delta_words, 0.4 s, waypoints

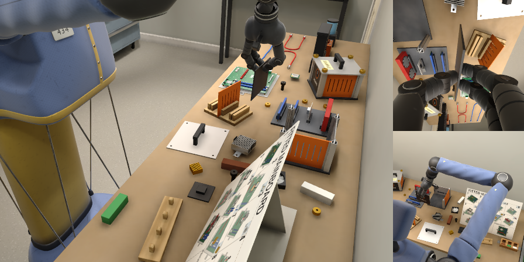R 203 420 948, 12 93 36, -88 -7 47, 0, tips 0 -11 176, 15 10 177, -15 9 178. Base. Camera 662, 0 57 82, 100 -1 0

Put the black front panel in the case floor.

R right 75 down 14 near 92 ccw 8 tipright 1t500511495i500493497m500492497 B500500500
